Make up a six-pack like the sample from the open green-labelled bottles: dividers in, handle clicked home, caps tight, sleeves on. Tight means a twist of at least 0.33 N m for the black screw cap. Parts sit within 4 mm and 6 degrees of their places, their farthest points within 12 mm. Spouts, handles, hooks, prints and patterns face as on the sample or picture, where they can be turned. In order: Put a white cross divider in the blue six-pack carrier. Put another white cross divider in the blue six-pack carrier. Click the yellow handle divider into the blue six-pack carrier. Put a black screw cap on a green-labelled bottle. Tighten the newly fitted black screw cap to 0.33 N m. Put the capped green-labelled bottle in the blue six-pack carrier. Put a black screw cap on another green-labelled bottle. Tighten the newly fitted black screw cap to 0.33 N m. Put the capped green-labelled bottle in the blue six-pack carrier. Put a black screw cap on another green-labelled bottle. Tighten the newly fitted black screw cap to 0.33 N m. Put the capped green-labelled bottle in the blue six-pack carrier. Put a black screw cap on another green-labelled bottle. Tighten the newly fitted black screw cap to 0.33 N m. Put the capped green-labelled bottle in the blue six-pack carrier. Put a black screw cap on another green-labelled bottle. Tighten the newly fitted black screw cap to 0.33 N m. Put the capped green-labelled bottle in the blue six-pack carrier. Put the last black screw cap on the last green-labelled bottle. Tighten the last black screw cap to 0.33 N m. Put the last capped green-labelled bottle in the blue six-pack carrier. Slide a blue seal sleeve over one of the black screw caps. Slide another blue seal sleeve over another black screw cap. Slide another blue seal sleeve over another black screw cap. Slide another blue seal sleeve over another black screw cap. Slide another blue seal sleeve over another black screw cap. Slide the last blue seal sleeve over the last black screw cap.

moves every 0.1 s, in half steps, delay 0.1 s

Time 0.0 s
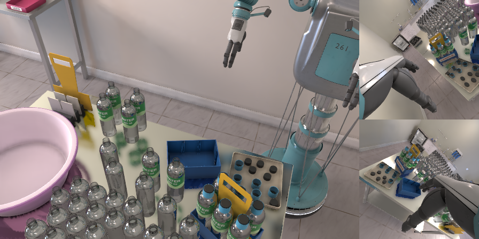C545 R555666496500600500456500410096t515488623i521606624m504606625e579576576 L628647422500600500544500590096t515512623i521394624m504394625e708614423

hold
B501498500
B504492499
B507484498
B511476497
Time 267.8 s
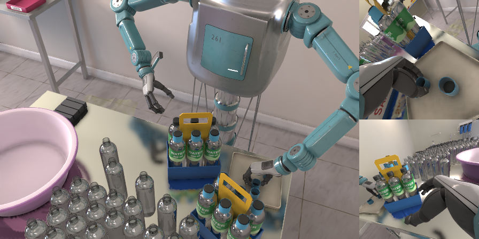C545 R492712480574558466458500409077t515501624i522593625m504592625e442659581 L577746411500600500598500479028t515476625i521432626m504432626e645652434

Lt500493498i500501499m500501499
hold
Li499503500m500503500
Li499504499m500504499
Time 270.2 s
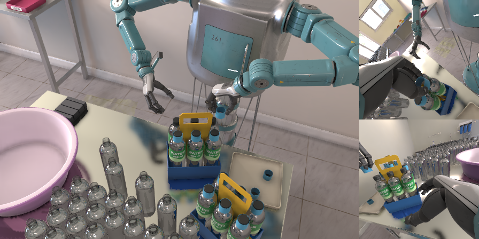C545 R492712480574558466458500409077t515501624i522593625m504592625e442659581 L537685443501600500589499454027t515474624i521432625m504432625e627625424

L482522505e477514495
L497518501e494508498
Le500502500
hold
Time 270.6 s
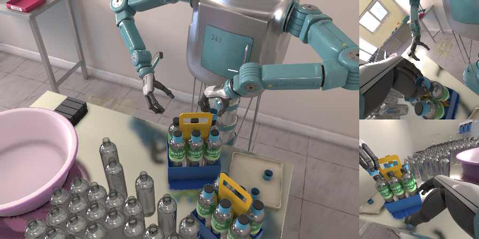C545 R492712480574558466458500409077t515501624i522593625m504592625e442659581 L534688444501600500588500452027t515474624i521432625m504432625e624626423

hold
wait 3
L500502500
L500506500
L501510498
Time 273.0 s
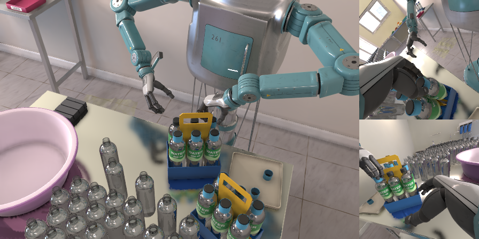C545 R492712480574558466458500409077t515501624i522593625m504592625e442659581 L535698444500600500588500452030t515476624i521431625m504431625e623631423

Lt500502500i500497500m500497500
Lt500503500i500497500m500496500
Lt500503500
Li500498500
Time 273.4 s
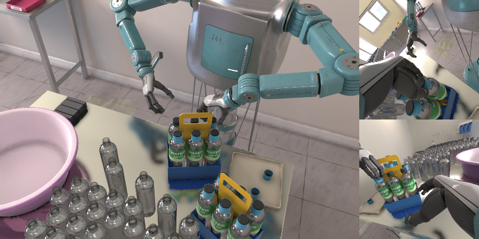C545 R492712480574558466458500409077t515501624i522593625m504592625e442659581 L535698444500600500588500452036t515478624i521428625m504427625e623631423

L500498500
L500488500
L502478501500498500500t500502500i500499500m500499500
L514466500500494500500i500499500
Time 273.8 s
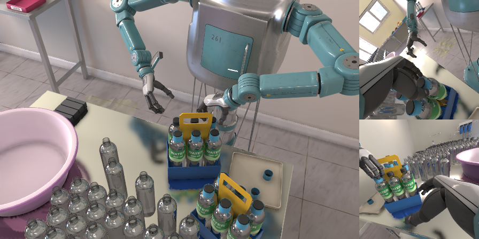C545 R492712480574558466458500409077t515501624i522593625m504592625e442659581 L535696444500600500588500452038t515480624i521427625m504426625e624630423

L531462496500490500500i500499500
L557468489500482500500
L576482482500476500500e587484527
L577508468500476500500
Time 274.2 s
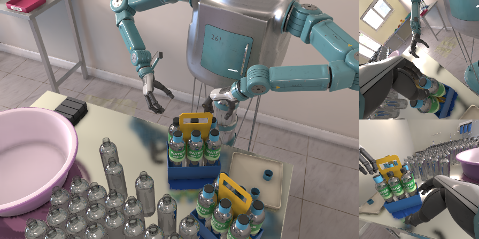C545 R492712480574558466458500409077t515501624i522593625m504592625e442659581 L543689442500600500592500461041t515481624i521425625m504425625e637627427

L565532454500480500500
L555552443501484498500
L549562439501488498500
L547566437498488499500
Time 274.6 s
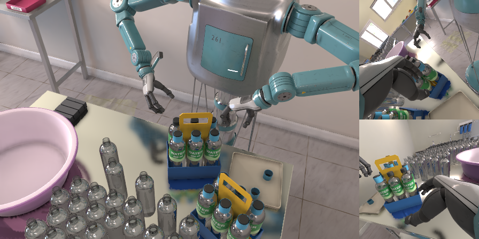C545 R492712480574558466458500409077t515501624i522593625m504592625e442659582 L557697432500600500597500474041t515481624i521425625m504425625e649631432

L547566437498488499500
L545568436500486500500
L541570436500484500500e501520503
L536570433498480499500e494518498
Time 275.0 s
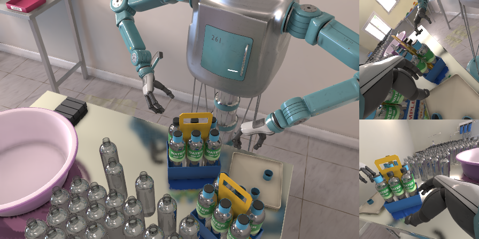C545 R492712480574558466458500409077t515501624i522593625m504592625e442659582 L566711419500600500599500484041t515481624i521425625m504425625e652636434

L529568433498478499500e489520495
L524566437500478500500
L519558444500478500500
L513542461498484499500
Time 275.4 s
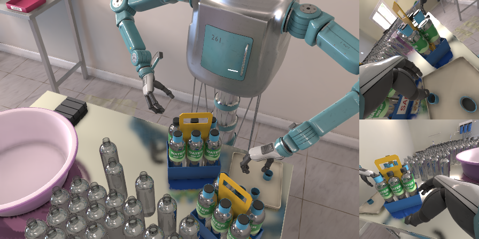C545 R492712480574558466458500409077t515501624i522593625m504592625e442659582 L572725405500600500600500499041t515481624i521425625m504425625e649641433

L508526477497490501500
L503510488
hold
L500500500
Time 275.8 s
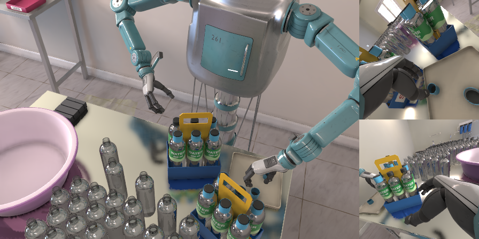C545 R492712480574558466458500409077t515501624i522593625m504592625e442659582 L574730400500600499600500506041t515481624i521425625m504425625e648643433

hold
hold
L500508500
L502518501
L501532503501500498500
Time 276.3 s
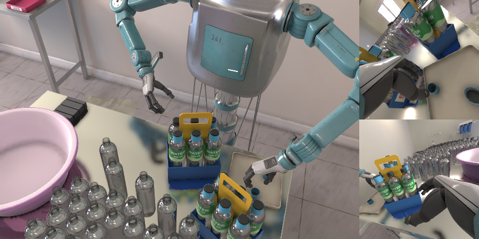C545 R492712480574558466458500409077t515501624i522593625m504592625e442659582 L574732401500600499600500506041t515481624i521425625m504425625e647644433

L502538501
L499538502
L500534500
L500532500
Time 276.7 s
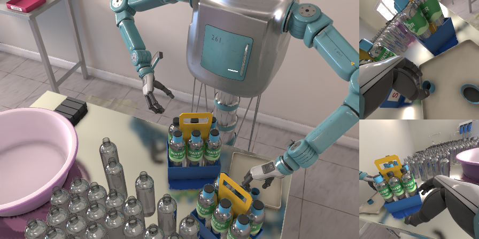C545 R492712480574558466458500409077t515501624i522593625m504592625e442659582 L574740401501600500600499506041t515481624i521425625m504425625e645649433

L500528500502500501500t500497500i500502500m500503500
L500526500t500495500i500505500m500505500
L500520500t500495500m500505500
L500512500t500496500i500505500m500505500
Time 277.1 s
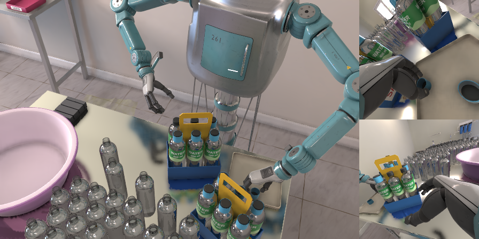C545 R492712480574558466458500409077t515501624i522593625m504592625e442659582 L574745401500600501600500505033t515477624i521429625m504429625e643653433

Lt500496500i500505500m500505500
Lt500496500i500505500m500506500
Lt500501500i500502500m501500500
Lt500496499m501501499
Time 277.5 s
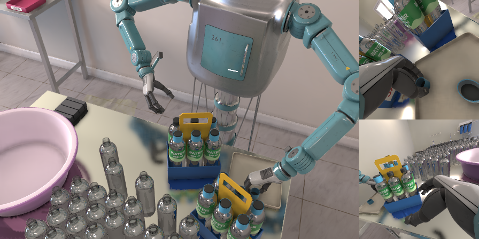C545 R492712480574558466458500409077t515501624i522593625m504592625e442659582 L574746401500600501600500506028t515477625i521433626m504433626e643653433

Lt501493498i500502499
Lm500503499
Li500503499
L500498500t500495499m500504499
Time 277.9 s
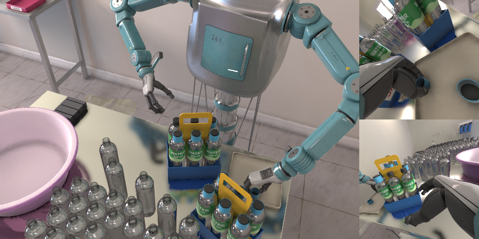C545 R492712480574558466458500409077t515501624i522593625m504592625e442659582 L574746401500600501600500506027t515475624i521433625m504432626e643653433

L500488500
L499474502e508474498
L497450508e515456495
L493432519
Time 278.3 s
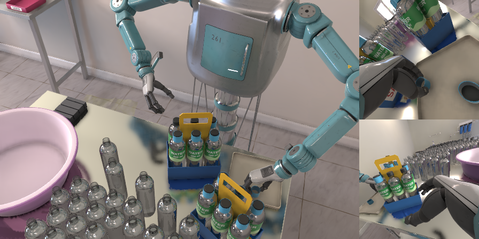C545 R492712480574558466458500409077t515501624i522593625m504592625e442659581 L574740402500600500600500506027t515475624i521433625m504433626e644648432

L485422538
L476420556500498500500
L471422564
L467424567
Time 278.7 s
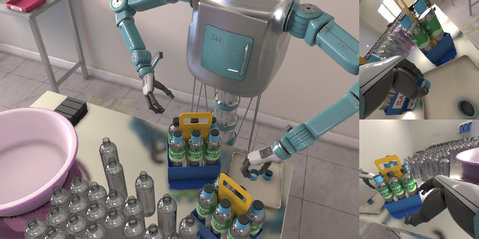C545 R492712480574558466458500409077t515501624i522593625m504592625e442659581 L570723412500600500600500506027t515475624i521433625m504433626e650637433

L464428567
L459432569
L454432568
L454434568e483476489
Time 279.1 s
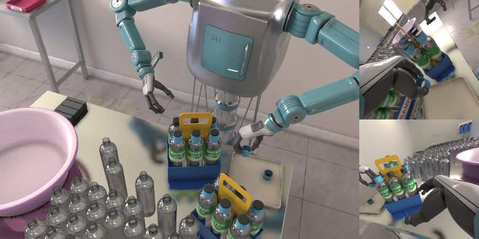C545 R492712480574558466458500409077t515501624i522593625m504592625e442659581 L561708426500600500600500507027t515475624i521433625m504433626e651632434

L454434568e474476486
L451436569
L448436567
L444438562
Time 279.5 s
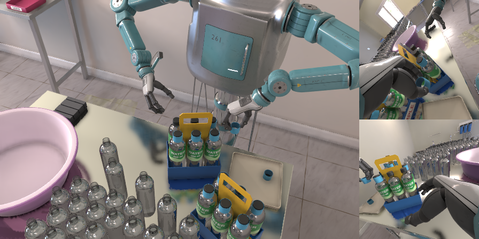C545 R492712480574558466458500409077t515501624i522593625m504592625e442659581 L551695441500600500600500507027t515475624i521433625m504433626e644628430

L430448546
L415460526502498501500
L402476504e395478476
L400488486
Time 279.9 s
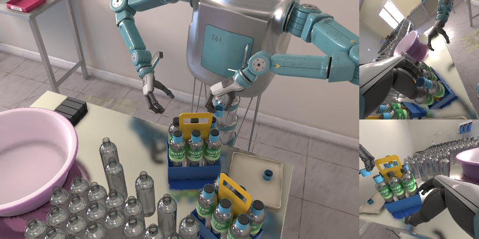C545 R492712480574558466458500409077t515501624i522593625m504592625e442659581 L534686447500600500600500508027t515475624i521433625m504433626e625623424

L411496479
L431502482
L460512489
L484520495
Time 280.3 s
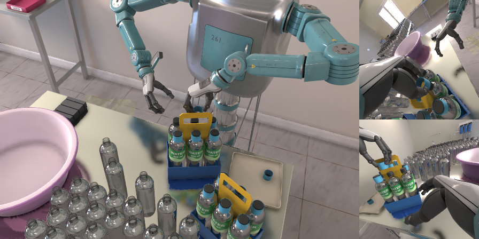C545 R492712480574558466458500409077t515501624i522593625m504592625e442659582 L519686443500600501600500508027t515475624i521433625m504433626e611623423

L498516499
hold
hold
hold
hold
